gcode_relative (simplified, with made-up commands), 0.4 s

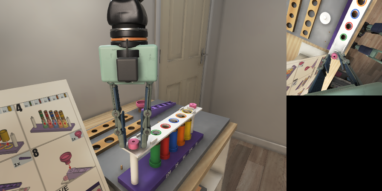R 406 211 158, 0 0 -100, -76 -65 1, 31. Base. Camera 193 414 345, 64 -70 -32, -74 -67 -1

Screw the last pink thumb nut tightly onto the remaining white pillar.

G91 G1 X0.8 Y0.3 Z5.1 A-0.1 B-0.1 C0.3 S18.9
